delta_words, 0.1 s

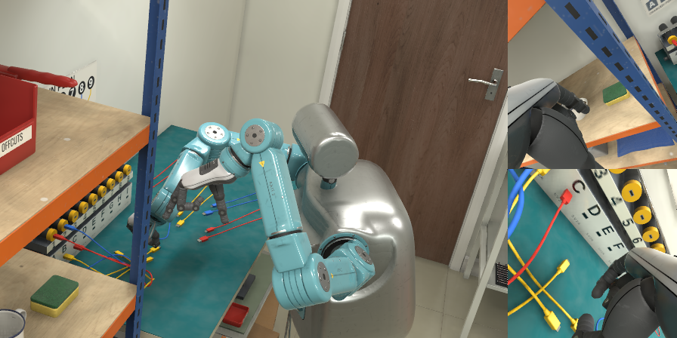R -146 1087 1593, 21 94 28, -80 0 59, 14, tips 17 27 107, 18 67 108, 7 44 74. L -14 727 1175, 0 100 0, 100 0 9, 72, tips 15 12 123, 16 -105 124, 6 -44 74. Base. Camera 1938, 7 46 89, 99 -14 0

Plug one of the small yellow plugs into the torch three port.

R right 7 down 26 away 4 cw 2 close 1t500500500m500500500 L right 0 open 1t500500500i500500500m500500500 B500500500
